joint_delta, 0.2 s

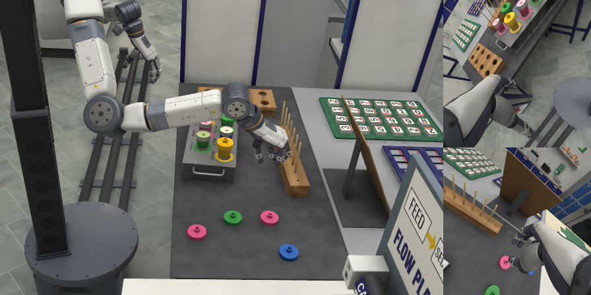R joints 2 45 23 89 48 -68 -5, 500 -575 180, 3 4 -100, 98 -20 2, 27, tips 15 26 124, 24 68 125, 6 68 125, -10 40 66, -21 39 59. L joints 14 36 -61 139 18 -94 37, 267 83 130, -23 18 -96, -78 55 29, 96, tips 15 12 123, 21 -106 124, 4 -106 125, -13 -107 122, -28 -104 102. Torso joints 850. Base. Camera 1 -1544 953, 29 77 -57, 95 -30 7

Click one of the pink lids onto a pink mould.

R538506484395503546455499t500500500i500501500r500500500l500500500 L500500500500501500500500 B500500500
